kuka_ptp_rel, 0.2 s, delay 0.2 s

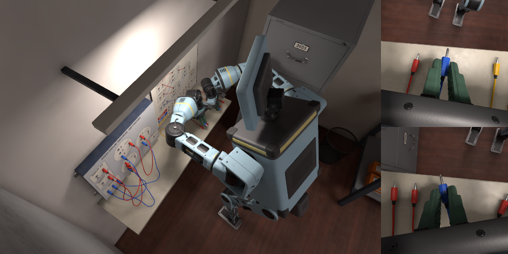R joints 117 20 -108 82 -76 92 29, 479 -138 73, -35 -21 -91, -51 86 0, 13. L joints 113 13 -98 80 -70 88 70, 453 24 96, -41 -4 -91, -10 100 0, 11. Torso joints 398. Base. Camera -81 673 1346, 38 -38 -84, -70 -72 1

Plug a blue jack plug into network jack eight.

R: PTP_REL {A1 3.83, A2 2.57, A3 3.06, A4 6.89, A5 -0.70, A6 -1.33, A7 3.69}
R: GRIP(0.5)
L: PTP_REL {A1 4.45, A2 2.98, A3 2.08, A4 6.89, A5 -2.43, A6 1.50, A7 -5.15}
L: GRIP(0.2)
